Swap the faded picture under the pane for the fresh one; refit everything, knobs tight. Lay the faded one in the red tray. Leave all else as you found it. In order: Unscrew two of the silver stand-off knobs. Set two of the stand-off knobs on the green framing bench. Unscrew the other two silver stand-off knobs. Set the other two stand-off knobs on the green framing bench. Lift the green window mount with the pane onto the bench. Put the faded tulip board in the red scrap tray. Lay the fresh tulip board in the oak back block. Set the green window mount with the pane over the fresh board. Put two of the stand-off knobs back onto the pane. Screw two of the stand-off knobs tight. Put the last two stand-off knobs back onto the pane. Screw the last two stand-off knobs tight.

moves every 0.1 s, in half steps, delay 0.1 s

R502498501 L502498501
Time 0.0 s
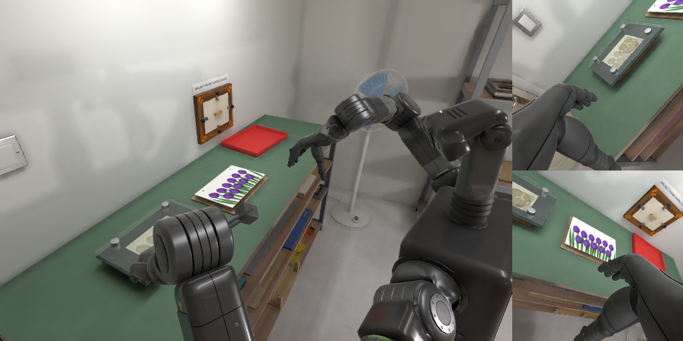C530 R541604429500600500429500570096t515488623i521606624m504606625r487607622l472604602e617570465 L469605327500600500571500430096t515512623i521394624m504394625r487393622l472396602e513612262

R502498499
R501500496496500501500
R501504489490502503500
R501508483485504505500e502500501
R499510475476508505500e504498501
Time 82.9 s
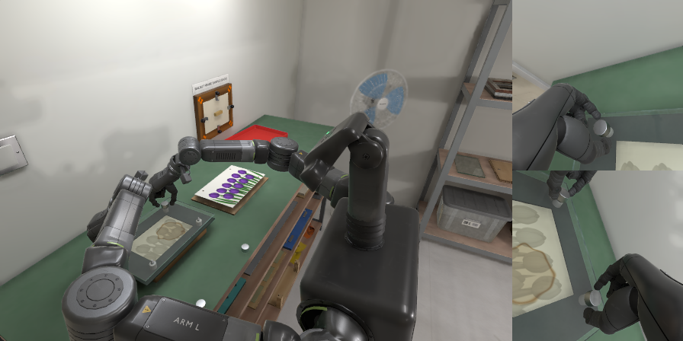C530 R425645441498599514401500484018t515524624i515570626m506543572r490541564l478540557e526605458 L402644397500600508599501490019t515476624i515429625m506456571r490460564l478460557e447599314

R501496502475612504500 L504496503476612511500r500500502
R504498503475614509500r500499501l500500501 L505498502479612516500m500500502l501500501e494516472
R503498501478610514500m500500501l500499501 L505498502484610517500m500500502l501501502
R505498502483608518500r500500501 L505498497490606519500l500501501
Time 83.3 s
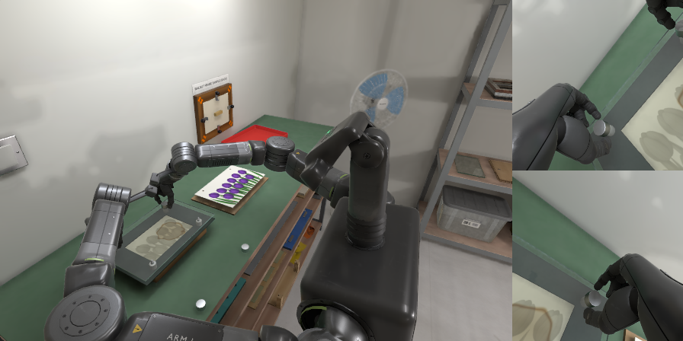C530 R425645441500600500413500549018t515524624i515570626m506543573r490540565l479540559e523603454 L403644397495600495572500430019t515477624i515429625m506457573r490460566l478460558e445601306

R506496499487602518500 L505498497493602517500
R506498499491600516500e457496450 L503498494497600515500
R505500497494598514500e450488436 L504498495500600513500l501500500
R504498495498594513500t500505500i500494500 L503500494501596511500t500496500i500504500
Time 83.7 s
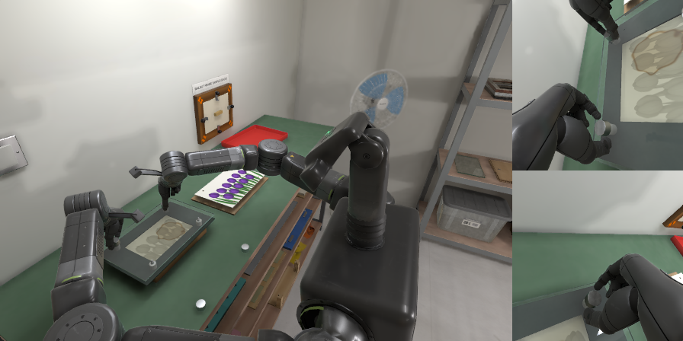C530 R425645441483598496474500597018t515524624i515570626m506543574r490540566l478539560e516603448 L402644397480598500501500400019t515477624i515429625m506457574r490460566l478461559e444607304

R503498494499590512500 L503500496501590506500
R504498495499570507500i500494500 L501498497501568502500t500496500i500504500
R505500497502538504500t500504500i500498499 L503498501501538502500t500496500i500504500
Ri500498499 Li500504500
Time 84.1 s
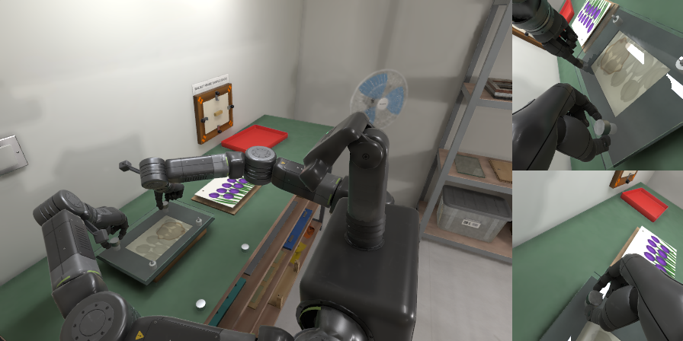C530 R425644441477597506528500596012t515528624i515566626m506543574r490540566l478539560e507603434 L402645396480597513449501414012t515472624i515433625m506457574r490460566l479461559e445610312

R504498500500500500500t500502499i501494498 Lt500496500i500505500
Rt500508497i501488497m500500498r500500498l501501498 L504496498t500496499i500504499
Rt501513496i503483495m500500497r500500497 Lt501490497i501510497m500500497r500500497l500500498
Rt501515496i503483495m500500497r500500497l501501497 Lt502485495i503515495
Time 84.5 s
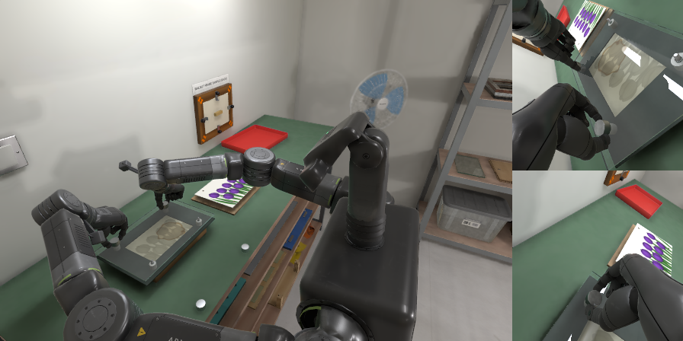C530 R426645441477597507530500595010t515529624i515564625m506543573r490540565l479539558e506603432 L402645396479597513447500415010t515471624i515435626m506457574r490460566l479461559e446610314

Rm500500497r500500497 Lm500500497r500500497l501500497
Rm500500497r500500497l500500498 L504494498t501485496i502515495m500500497r500500497
Rm500500497r500500497l500500498 Lm500500497r500500497l501500497
Rm500500497r500500497l500500498 Lm500500497r500500497
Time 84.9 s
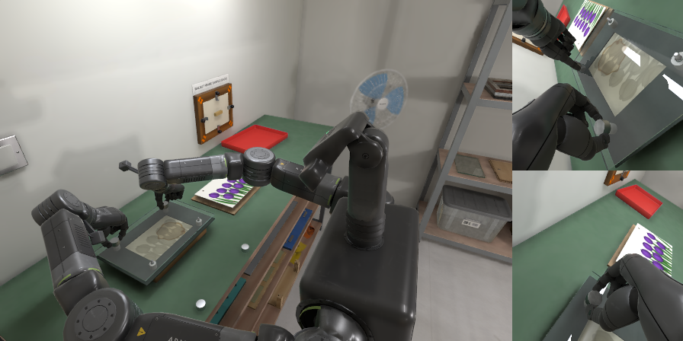C530 R426645441477597507530500596009t515530624i516563625m506543569r490540561l479540555e506603432 L402645397479597513447500415008t515469624i515436625m506456570r491460562l480461556e446610314

hold
Rt502514496m500500497r500501497l500501498 Lm500500497r500500497l500500498
hold
R502496499500496500500m500500497r500501498l500501498 L504494498500496500500m500500497r499499498l500499498
R503496501499472498500 L504492500500474500500e495494478
